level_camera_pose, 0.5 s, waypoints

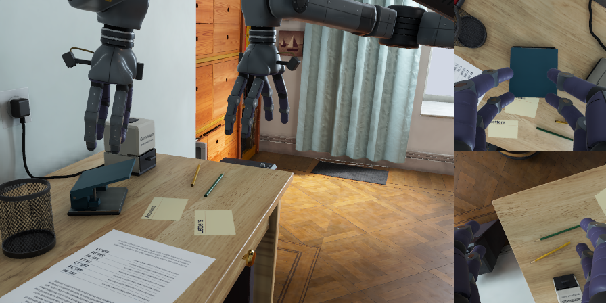R 77 221 959, 0 100 0, -58 0 -82, 151, tips 22 -87 176, 22 87 176, -22 87 176, -22 -87 176. L -230 223 798, -16 99 -2, -10 1 99, 51, tips 22 35 176, 22 -36 176, -22 -36 176, -22 36 176. Camera 363, 1 29 96, 100 -2 0
R519555490500600500442500418151t500500500i500500500m500500500r500500500 L443556450484599498490501599051t500500500i500500500m500500500r500500500

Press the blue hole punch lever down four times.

L439560451484599498490500599003t500480496i500524495m500523495r500477495
